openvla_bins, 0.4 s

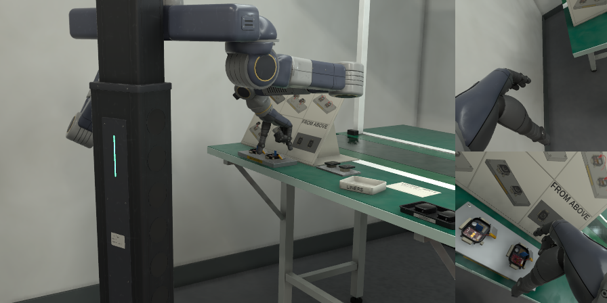R 150 -8 1805, 0 98 21, 86 -10 50, 72, tips 16 -12 123, 15 106 124, 6 44 74, -10 40 66, -21 39 60. L -280 -149 2010, 0 98 20, -58 16 -79, 96, tips 15 12 123, 21 -106 124, 4 -106 125, -13 -107 122, -28 -104 102. Base. Camera 411, 0 -98 -21

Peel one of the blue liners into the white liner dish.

128 127 128 128 128 128 167 128 136 129 128 122 129 128 128 128 128 128 128 128 128 128 128 128 128 128 128 128 255 128 128 128 128 128 128 128 128 128 128 128 128 128 128 128 128 128 128
